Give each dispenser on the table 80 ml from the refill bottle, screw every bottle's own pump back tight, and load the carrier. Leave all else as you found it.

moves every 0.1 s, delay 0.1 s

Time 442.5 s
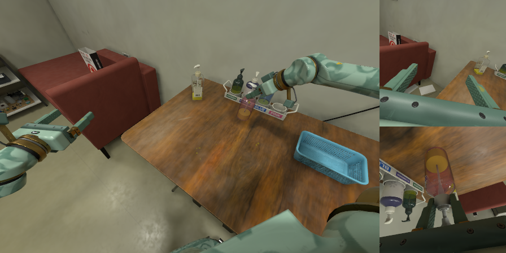C548 R566589384461577551420500439029e625536294 L409574336509514599600500491100e368556220 E480548

hold
R506494502500502500500
R513487506500506500500
R524478511500510500500
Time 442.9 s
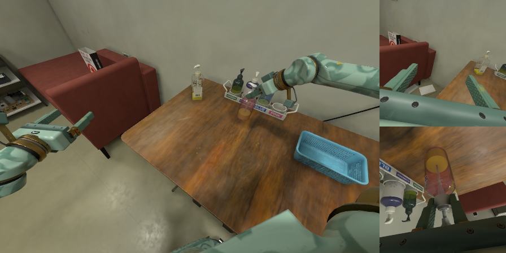C548 R567588384462577551420500440029e625536294 L409574336509514599600500491100e368556220 E480548

R532470514501514500500
R539464517501517500500
R542462519501518500500
R543461520500518499500
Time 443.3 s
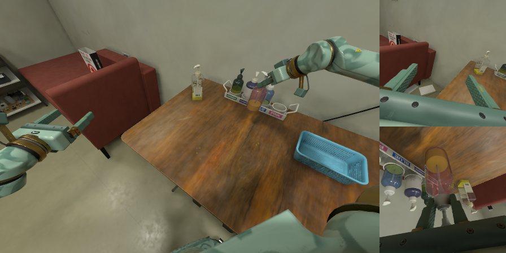C548 R579577390471576558410500456029e626536292 L409574336509514599600500491100e368556220 E480548

R544461520500519499500
R544462520501519499500
R544465520501519499500
R547473521501519500500e489485513
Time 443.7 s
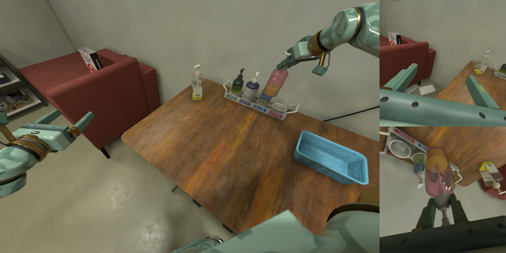C548 R600559399490577563401500484029e623531296 L409574336509514599600500491100e368556220 E480548

R550482522500519500500
R549493522501519499500
R545505520501519499500
R534522515501519499500
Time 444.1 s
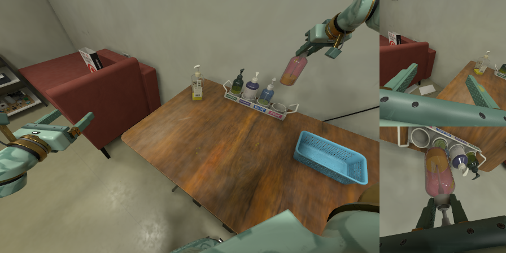C548 R619554408506577564401499511029e618527303 L409575336509514599600500491100e368556221 E480548

R522536509500518499500
R511547503500517499500
R504554500500516499500
R501554499500512499500
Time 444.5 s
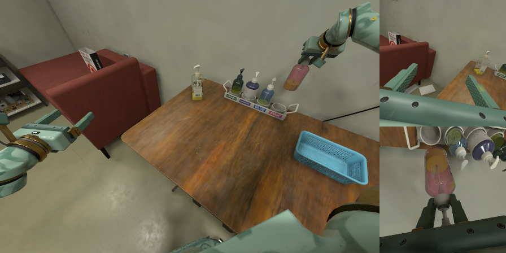C548 R627567412521577561406500533029e616530306 L409575336509514599600500491100e368556220 E480548

R500550498500508500500e495510508
R499537498
R499524498
R500511498
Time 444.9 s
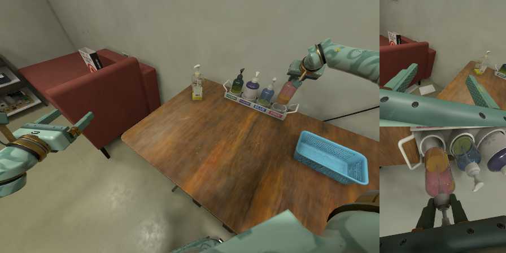C548 R628588411529576558411500545029e614534308 L409575336509514599600500491100e368556220 E480548

hold
hold
hold
R500499500
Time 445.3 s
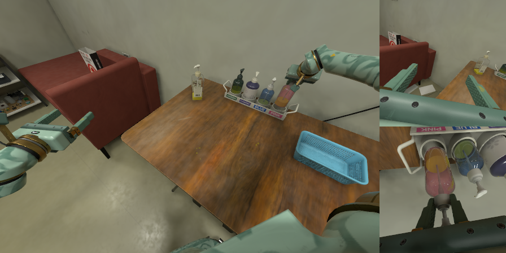C548 R628591411529577558411500545029e614535308 L409574336509514599600500491100e368556220 E480548

hold
hold
hold
hold
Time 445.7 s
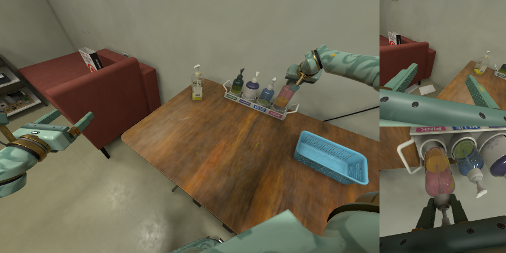C548 R628591411529577558411500545029e614535308 L409574336509514599600500491100e368556220 E480548

hold
hold
hold
hold
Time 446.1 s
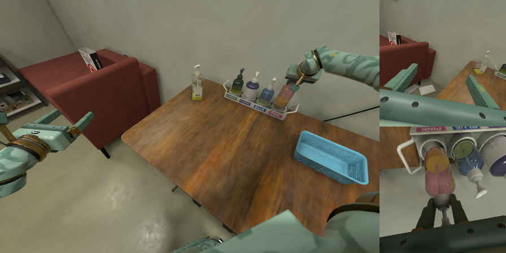C548 R628591411529577558411500545029e614535308 L409574336509514599600500491100e368556220 E480548

R500499499
hold
hold
R501501499
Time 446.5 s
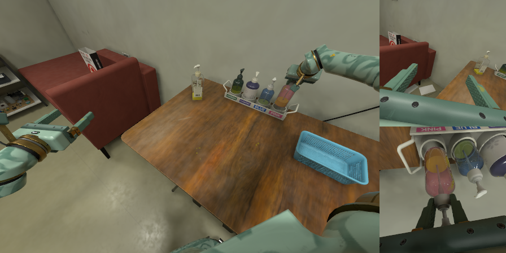C548 R628591411529577558411500545029e614535308 L409574336509514599600500491100e368556220 E480548

R502504499
R503506498500501500500
R503507498
R502506498
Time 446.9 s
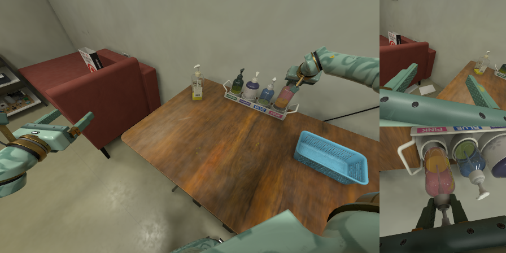C548 R628593411529577557411500545029e614536308 L409574336509514599600500491100e368556220 E480548

R501503498
hold
hold
hold
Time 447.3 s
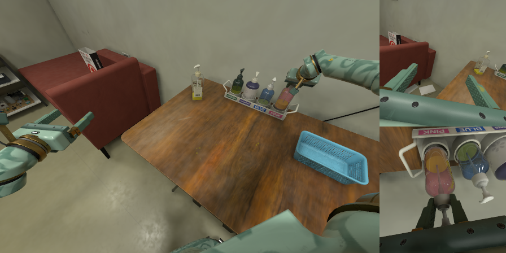C548 R629595411529577557411500546029e614537308 L409574336509514599600500491100e368556220 E480548

hold
R500501500
R500503500
R500504499
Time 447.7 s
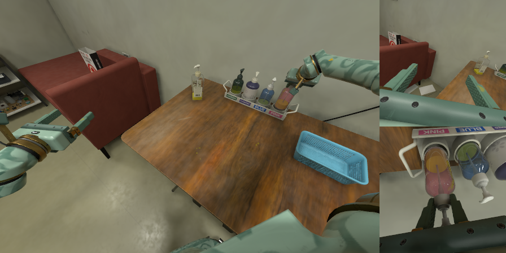C548 R629595411529577557411500546029e614537308 L409574336509514599600500491100e368556220 E480548

R500504499
R501504499
R500504500
R500504499
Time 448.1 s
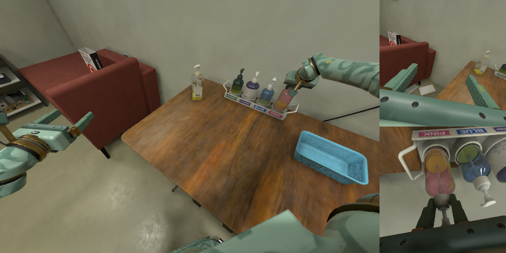C548 R629597411529577557411500546029e613538309 L409574336509514599600500491100e368556220 E480548

R500505499
R500505499
R500504500
R500504500
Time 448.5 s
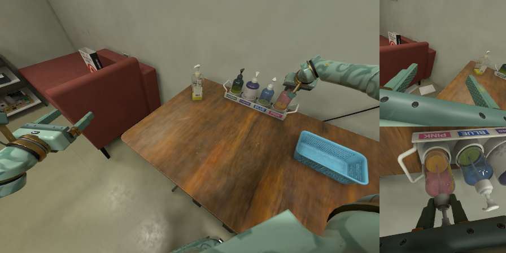C548 R629599411529577557411500546029e613538309 L409574336509514599600500491100e368556220 E480548

R500504499
R500504499
R500504499
R500504499
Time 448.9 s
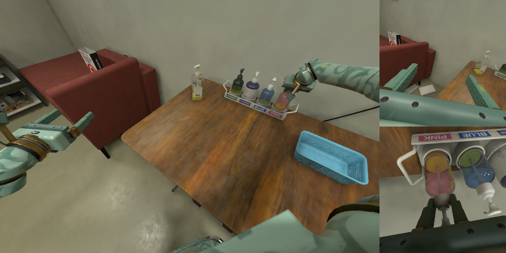C548 R629601411529577557411500546029e613539309 L409574336509514599600500491100e368556220 E480548

R500504500
R500504500
R500505499
R500504499
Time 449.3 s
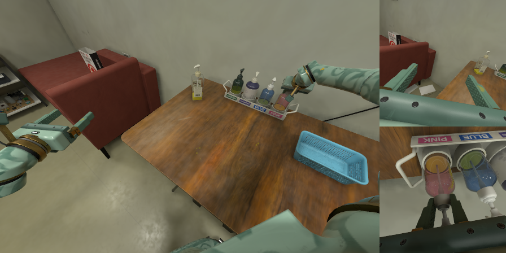C548 R629604411529577557411500546029e612540310 L409574336509514599600500491100e368556220 E480548

R500499499
R500499500
hold
hold
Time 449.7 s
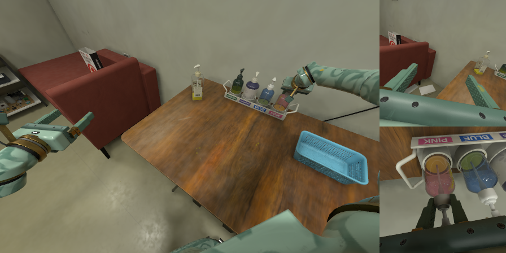C548 R629604411529577557411500546029e612540310 L409575336509514599600500491100e368556220 E480548

hold
hold
hold
R500499500500500500523
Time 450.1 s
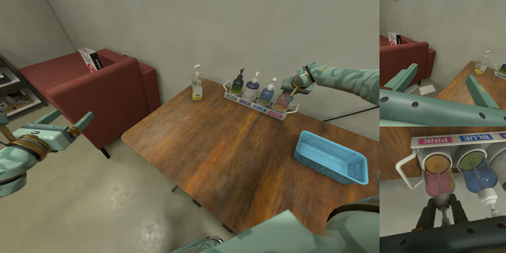C548 R629604411529577557411500546029e612540310 L409574336509514599600500491100e368556220 E480548

hold
hold
hold
hold
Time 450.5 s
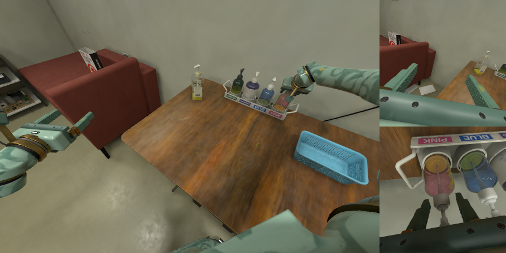C548 R629604411529577557411500546052e612540310 L409574336509514599600500491100e368556220 E480548

R500498499
R500493499
R500482500
R500470500
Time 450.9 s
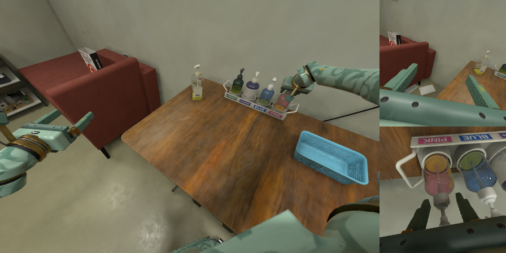C548 R629603411529577557411500546052e612540310 L409574336509514599600500491100e368556220 E480548

R500458499
R498452497
R495454489
R490460480
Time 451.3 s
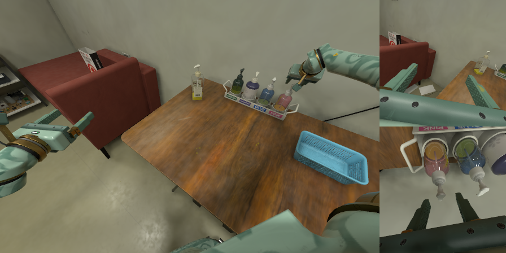C548 R628585410529577557411500546052e616534305 L409574336509514599600500491100e368556220 E480548

R486468469
R482474462
R481477459
R482481463
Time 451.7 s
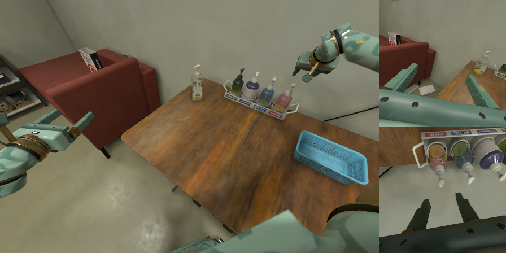C548 R623573399529576558411500546052e623534296 L409574336509514599600500491100e368556220 E480548

R487487472
R492492482
R496496492
hold
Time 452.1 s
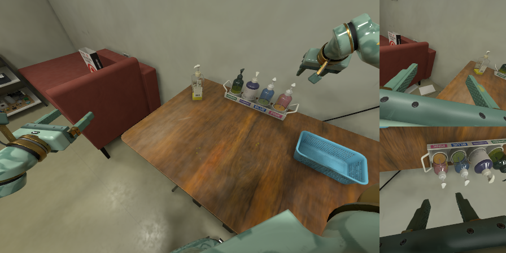C548 R618567386529576558411500546052e628537288 L409574336509514599600500491100e368556220 E480548

hold
hold
R500500499
hold
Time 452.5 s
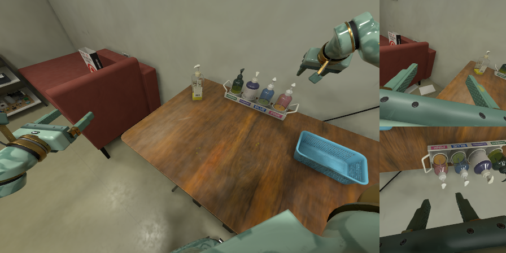C548 R617567386529577557411500546052e628537288 L409574336509514599600500491100e368556220 E480548

hold
hold
hold
hold
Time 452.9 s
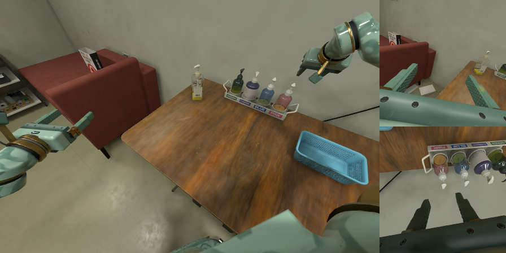C548 R617567386529577557411500546052e628537288 L409574336509514599600500491100e368556220 E480548

hold
hold
hold
hold
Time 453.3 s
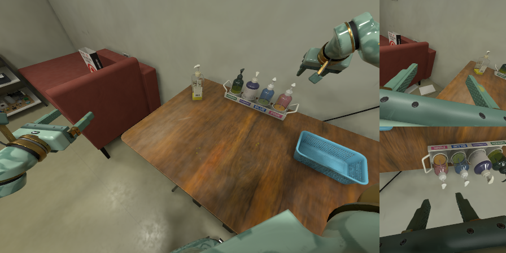C548 R617567386529577557411500546052e628537288 L409574336509514599600500491100e368556220 E480548

hold
hold
hold
hold
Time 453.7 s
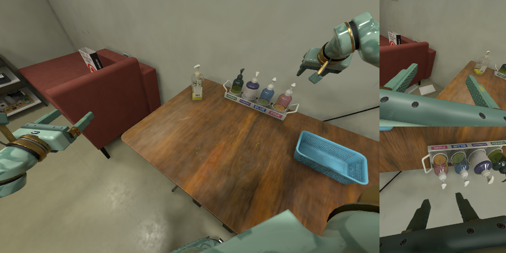C548 R617567386529577557411500546052e628537288 L409574336509514599600500491100e368556220 E480548

hold
hold
hold
hold
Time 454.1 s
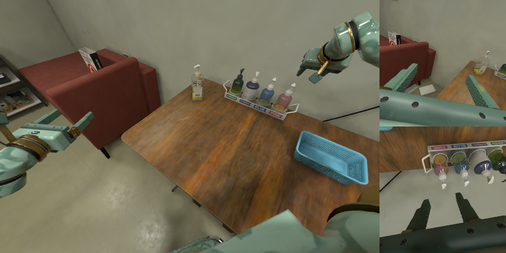C548 R617567386529577557411500546052e628537288 L409574336509514599600500491100e368556220 E480548

done
